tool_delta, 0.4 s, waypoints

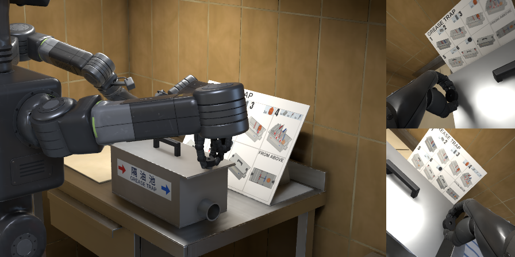R 44 550 1529, -1 100 0, 64 1 77, 24, tips 15 29 124, 24 68 125, 6 68 125, -10 40 63, -21 39 57. L -175 550 1784, 0 100 0, -64 0 -77, 23, tips 16 -28 124, 24 -66 125, 5 -67 125, -10 -40 63, -21 -39 57. Base. Camera 723, 0 29 96, 100 -1 0

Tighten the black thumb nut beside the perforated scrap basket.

R501501500499499589485t503524492i498486496m500487495r500500496l500500497 L499500500500501589485t501476492i498513497m500514495r500500496l500500497
